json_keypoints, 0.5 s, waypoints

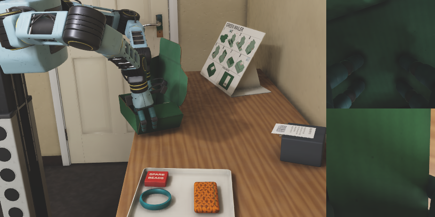R 416 -106 34, 12 12 -99, 31 -95 -7, 24, tips 19 -16 124, 19 24 128, -19 23 127, -19 -12 125. L 394 51 18, 0 0 -100, 8 -100 0, 42, tips 18 30 131, 19 -28 131, -19 -29 131, -19 28 131. Base. Camera 530 -1318 534, -4 94 -34, 100 3 -5
{"right": {"points": [401.1, -120.5, 151.9, 409.1, -85.8, 35.2, 422.5, -127.1, 32.0], "thumb": [18.7, -15.7, 124.3], "index": [18.6, 24.0, 127.9], "middle": [-18.6, 23.0, 127.4], "ring": [-18.6, -12.0, 125.1]}, "left": {"points": [394.1, 51.4, 137.7, 396.9, 20.1, 17.8, 391.9, 82.1, 17.6], "thumb": [18.3, 30.1, 131.5], "index": [18.6, -28.3, 131.3], "middle": [-18.6, -28.8, 131.2], "ring": [-18.6, 28.4, 131.4]}, "base": [0.0, 0.0, 0.000]}

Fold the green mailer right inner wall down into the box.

{"right": {"points": [403.6, -121.2, 168.8, 412.2, -92.5, 51.7, 420.7, -120.3, 49.1], "thumb": [18.7, -4.6, 122.1], "index": [18.6, -13.9, 108.4], "middle": [-18.6, -12.0, 110.3], "ring": [-18.6, 11.6, 112.7]}, "left": {"points": [393.8, 52.1, 125.9, 396.3, 21.1, 5.9, 391.1, 82.7, 5.8], "thumb": [18.2, 28.1, 131.5], "index": [18.6, -31.3, 132.0], "middle": [-18.6, -32.5, 132.3], "ring": [-18.6, 36.8, 132.6]}}
